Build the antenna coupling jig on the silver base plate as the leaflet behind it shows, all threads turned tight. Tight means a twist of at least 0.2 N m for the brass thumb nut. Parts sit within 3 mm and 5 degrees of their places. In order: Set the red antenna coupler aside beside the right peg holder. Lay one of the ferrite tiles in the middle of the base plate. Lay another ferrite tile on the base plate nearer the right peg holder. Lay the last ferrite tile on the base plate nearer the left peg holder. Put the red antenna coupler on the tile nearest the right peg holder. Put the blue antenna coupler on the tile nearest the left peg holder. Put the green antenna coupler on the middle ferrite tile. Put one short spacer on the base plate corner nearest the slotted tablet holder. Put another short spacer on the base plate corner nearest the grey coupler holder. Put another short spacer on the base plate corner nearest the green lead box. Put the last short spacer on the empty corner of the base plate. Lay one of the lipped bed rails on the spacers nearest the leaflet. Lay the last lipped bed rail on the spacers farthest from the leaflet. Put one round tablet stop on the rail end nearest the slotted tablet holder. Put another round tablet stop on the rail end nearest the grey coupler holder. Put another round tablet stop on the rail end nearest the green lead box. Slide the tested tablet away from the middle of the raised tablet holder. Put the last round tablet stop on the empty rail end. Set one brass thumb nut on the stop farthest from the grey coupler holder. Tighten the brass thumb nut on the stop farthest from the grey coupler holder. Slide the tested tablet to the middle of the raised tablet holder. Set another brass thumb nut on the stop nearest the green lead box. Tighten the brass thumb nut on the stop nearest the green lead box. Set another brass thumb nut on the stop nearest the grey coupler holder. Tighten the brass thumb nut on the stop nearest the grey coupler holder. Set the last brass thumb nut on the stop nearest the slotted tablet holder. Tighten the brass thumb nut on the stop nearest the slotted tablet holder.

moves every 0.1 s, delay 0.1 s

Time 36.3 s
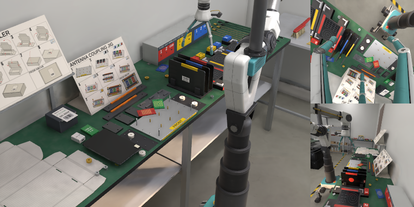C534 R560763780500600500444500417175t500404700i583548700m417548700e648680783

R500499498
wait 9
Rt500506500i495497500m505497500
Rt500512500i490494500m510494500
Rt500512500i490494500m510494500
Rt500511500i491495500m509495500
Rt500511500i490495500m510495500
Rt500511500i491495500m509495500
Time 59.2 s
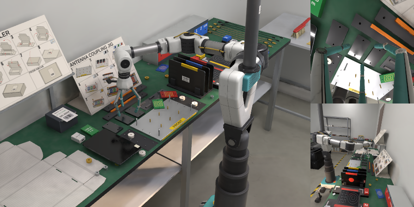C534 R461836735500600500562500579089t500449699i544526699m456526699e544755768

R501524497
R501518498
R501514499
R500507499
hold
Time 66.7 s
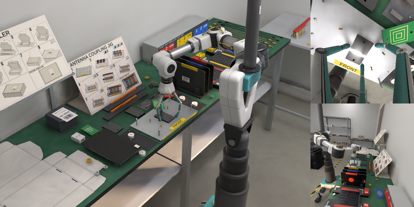C534 R514842736500600499562501578091t500449699i547527699m455525700e581758792

R489471503i500499500m500501500
R478463507500499500500i496499500m503500500
R459465513500498500500i495499500
R443473519501497500500i496499500
R433483522501496500500
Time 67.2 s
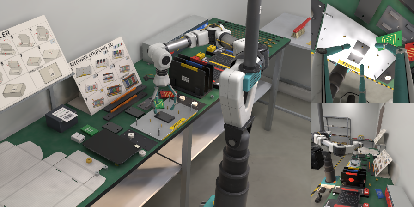C534 R505831739500600499561501579090t500450699i546526700m455526700e578753792

R432492522501496500500
R440498520501496500500
R450500517501497501500
R462502513501497501500
R472502509
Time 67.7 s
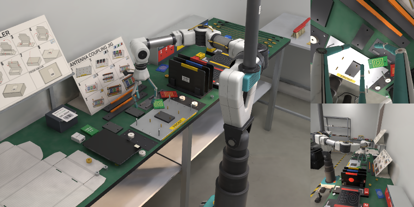C534 R479828749501600499557500582089t500450699i545525700m455526700e561751783

R482503506
R488504503
R494504501
R497503500
R499502500
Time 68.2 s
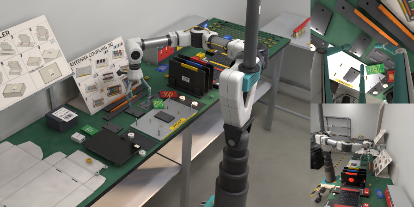C534 R474830751500600500556500583089t500450699i545525700m455526700e557752780

hold
hold
hold
R501506498500502500500
R501514498500504500500
R501522498500505500500
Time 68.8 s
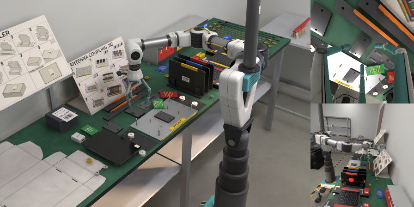C534 R473831751500600500556500583089t500450699i545525700m455526700e557752780

R501526498500506501500
R501526498
R501523499
R501518499500501500500
R501513499
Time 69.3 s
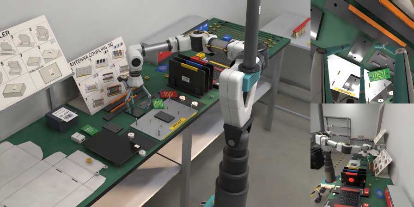C534 R474842751500600500562501579089t500450699i545525700m455526700e558758779

R500507499
hold
hold
Rt500503500i498499500m502499500
Rt500508500i493496500m507496500
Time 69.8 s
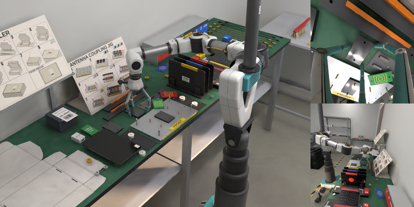C534 R474845751500600500562500579089t500450699i544525700m455526700e557759779

Rt500512500i490494500m510494500
Rt500506500i490494500m510494500
Rt500501500i495497500m501500500
Rt500505499i494496499m506496499
Rt500511498i490492498m511492498
Rt500515498i486490497m515490497
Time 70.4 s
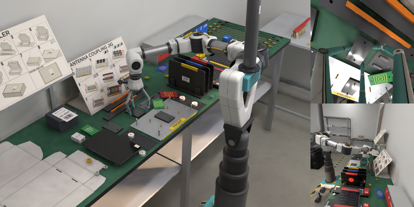C534 R474844751500600500562500579076t500455699i538523700m462523700e557759779

Rm512490498
Ri491490498m509490498
Rt500513498i493489498m506489498
Ri490491498m510491498
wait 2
R501491498
R503483498
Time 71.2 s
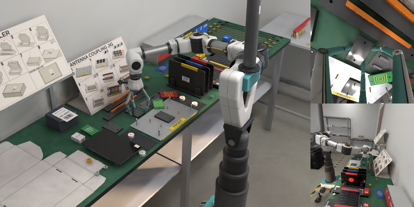C534 R474845751500600499562501579067t500456699i531522699m469522699e558759779

R511473499i492490498m507490498
R523467499
R541468499
R558473499e544485529
R571482499
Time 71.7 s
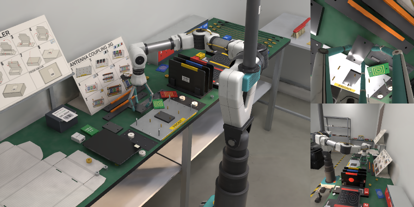C534 R482835750499600500562501579067t500456699i531522699m469522699e567754786

R577489499i493489498m506490498
R576495498i492491498m508491498
R570498498
R558500498
R547501498
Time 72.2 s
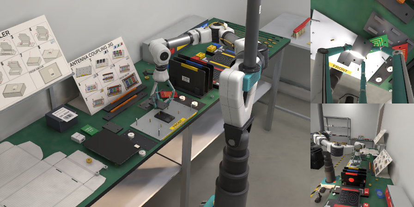C534 R509832750499600500562501579066t500456699i531522699m469522699e586752795

R534502498
R525502498
R516503498
R511503499
R506503499
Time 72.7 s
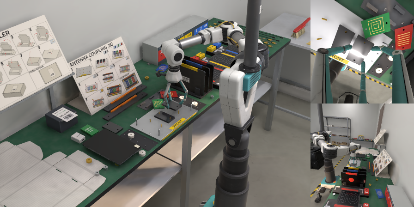C534 R524833750499600500562501579066t500456699i531522699m469522699e598752798

R503502499
hold
hold
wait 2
R500501499500501499500
R500503499
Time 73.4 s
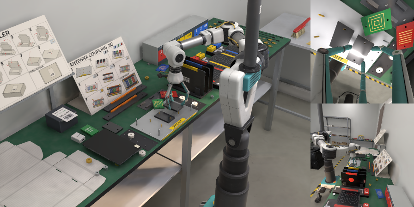C534 R525834750500600500562500579066t500456699i531522699m469522699e599753798

R500505499
R501505498
R501504498
R501504498
R500504499
